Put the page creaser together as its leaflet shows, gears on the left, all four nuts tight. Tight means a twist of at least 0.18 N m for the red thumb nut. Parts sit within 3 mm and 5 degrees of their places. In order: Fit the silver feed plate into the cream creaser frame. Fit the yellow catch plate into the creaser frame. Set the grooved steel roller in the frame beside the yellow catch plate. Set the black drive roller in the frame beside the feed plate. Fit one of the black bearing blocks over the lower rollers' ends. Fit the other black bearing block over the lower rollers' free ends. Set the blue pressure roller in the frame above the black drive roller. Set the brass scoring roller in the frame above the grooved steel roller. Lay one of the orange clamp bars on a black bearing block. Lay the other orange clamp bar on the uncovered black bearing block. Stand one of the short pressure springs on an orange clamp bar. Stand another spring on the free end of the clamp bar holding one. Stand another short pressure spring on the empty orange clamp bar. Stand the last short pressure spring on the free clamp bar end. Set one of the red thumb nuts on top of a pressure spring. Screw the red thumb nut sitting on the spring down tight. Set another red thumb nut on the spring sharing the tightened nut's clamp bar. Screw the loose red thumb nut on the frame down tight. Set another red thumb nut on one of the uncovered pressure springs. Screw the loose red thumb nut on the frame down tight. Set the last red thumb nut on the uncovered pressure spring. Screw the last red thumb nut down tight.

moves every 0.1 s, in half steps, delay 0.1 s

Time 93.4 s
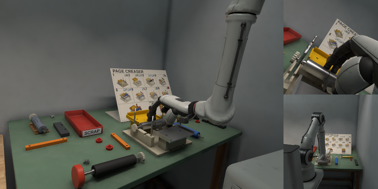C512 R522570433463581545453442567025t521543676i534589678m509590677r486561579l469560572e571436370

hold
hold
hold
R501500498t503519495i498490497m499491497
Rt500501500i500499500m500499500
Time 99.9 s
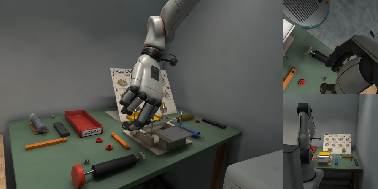C512 R494550387447581523533546418045t521534677i533600678m509600678r486557594l470555584e568416337

R489498479515468491500
R489498479515468491500
R488498480516468492500
R488498480516470492500
R489500479515470491500
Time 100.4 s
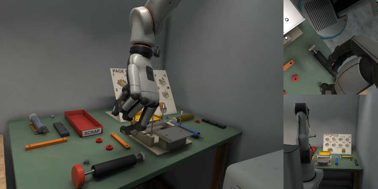C512 R490549382446582519558553438045t521534677i533600678m509600678r486557594l470555584e565416332

R489500479515468491500
R488500480516468492500
R489498481516470492500
R490498480516470492500
R488500480515468494500
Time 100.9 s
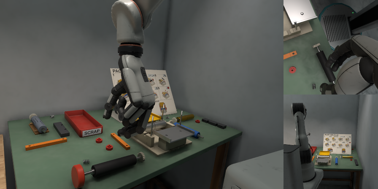C512 R486550376448584515579554470045t521534677i533600678m509600678r486557594l470555584e562416328

R488500480513468493500
R489500481515468491500
R488500480516468492500
R489500479516468492500
R490500480515468494500
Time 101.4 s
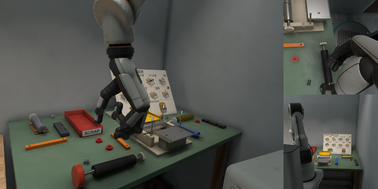C512 R482550370450586511587550504045t521534677i533600678m509600678r486557594l470555584e560416324

R489500481515468494500
R488500480516470492500
R488502480516470492500
R489502481513468493500
R489500481513468493500
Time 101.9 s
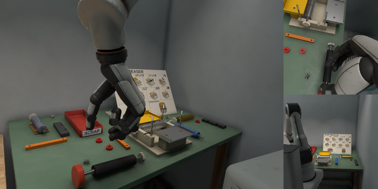C512 R478551364454588508584540537045t521534677i533600678m509600678r486557594l470555584e558416320

R489500481516468492500
R488502480516468492500
R486502482515468494500
R488502483515468494500
R493500487511478496500
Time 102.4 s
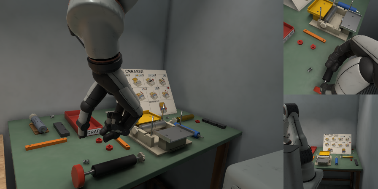C512 R474552359458591507569527567045t521534677i533600678m509600678r486557594l470555584e556416316

R498500493504490498500
hold
hold
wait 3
R503498502
hold
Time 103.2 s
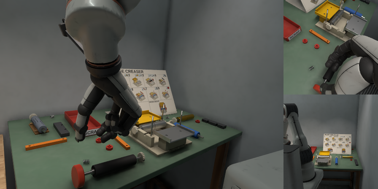C512 R473552358460591507565523573045t521534677i533600678m509600678r486557594l470555584e556416315

hold
R501498498503498500500
R496500492508486496500
R491502485512474494500
R489502481513468493500
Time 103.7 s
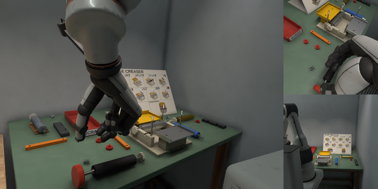C512 R473552358461592507561521576045t521534677i533600678m509600678r486557594l470555584e556416314

R489502481515466491500
R488504483516468492500
R489504484515468494500
R491504483513468493500
R491502483515468494500
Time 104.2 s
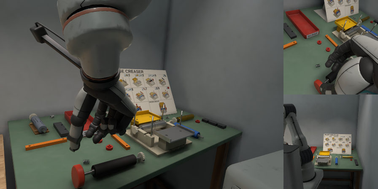C512 R470554353466594508535505593045t521534677i533600678m509600678r486557594l470555584e554417311

R491504483516468492500
R489504484515468491500
R489504484513468493500
R491506485513468493500
R493506487515468494500
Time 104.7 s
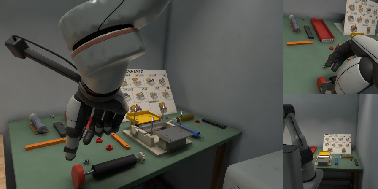C512 R467555348471595511504490599045t521534677i533600678m509600678r486557594l470555584e553418309

R493506487515468494500
R493506487513468493500
R493506487515468491500
R493506487515468491500
R493508487513468493500
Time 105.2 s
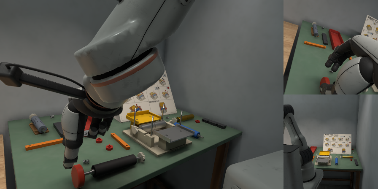C512 R464557345475596515475478594045t521534677i533600678m509600678r486557594l470555584e552418307

R495508491513470493500
R496506492513472493500
R496504492509478495500
R499502494505486496500
R501500498503492500500
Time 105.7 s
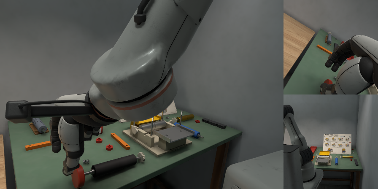C512 R462559342478595521446470579045t521534677i533600678m509600678r486557594l470555584e550419307

hold
hold
hold
B501496500
B506486500
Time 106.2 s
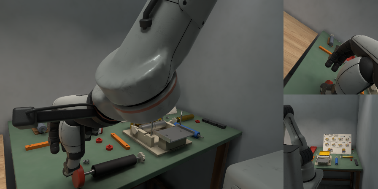C512 R462560342478595522443469576045t521534677i533600678m509600678r486557594l470555584e550419307

B511472500
B516459500
B519452500
B520450500
B519454500
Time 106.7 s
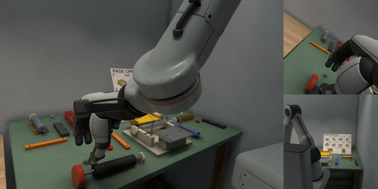C512 R475559355478595522443469576045t521534677i533600678m509600678r486557594l470555584e563419320

B515463500
B510475500
B505488500
hold
hold
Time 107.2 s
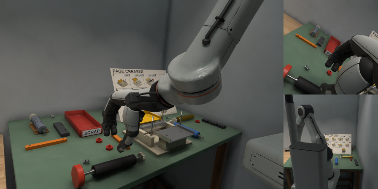C512 R487559369477595521443469576045t521534677i533600678m509600678r486557594l470555584e575419334

hold
hold
R503504502495500496500
R500510503489498491500
R499516504483498489500
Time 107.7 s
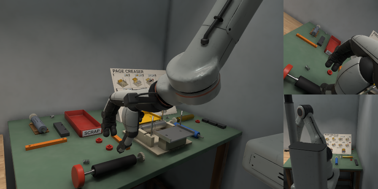C512 R487560368479596520443471577045t521534677i533600678m509600678r486557594l470555584e575419335

R498520506480498487500
R498522506477498484500
R499522504479498484500
R498514503484498488500
R499508502488498493500
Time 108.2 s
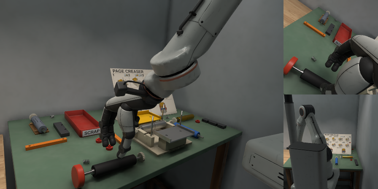C512 R487567369492600502439494579045t521534677i533600678m509600678r486557594l470555584e575419339

R502502501
hold
R503498500500500500500
hold
hold
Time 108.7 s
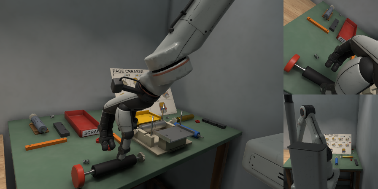C512 R487568368495600496438500579045t521534677i533600678m509600678r486557594l470555584e574420341

R500520500
R498540496
R498542496
R500530497502500501500
R501520498
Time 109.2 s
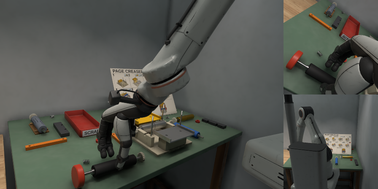C512 R486574368495600496438500579045t521534677i533600678m509600678r486557594l470555584e568423341

R503516500
R503508500500500500500
hold
hold
Rt500503500i500498500m500498500
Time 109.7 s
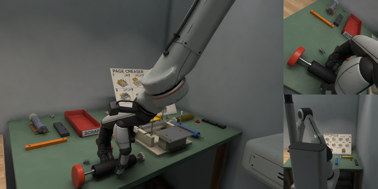C512 R486579368495600496438500579045t521534677i533600678m509600678r486557594l470555584e565425341

Rt500506500i500496500m500496500
Ri500496500m500496500
Rt500505500i500496500m500496500
Rt500504500i500496500m500496500
Rt500504500i500496500m500496500
Rt500504500i500496500m500496500
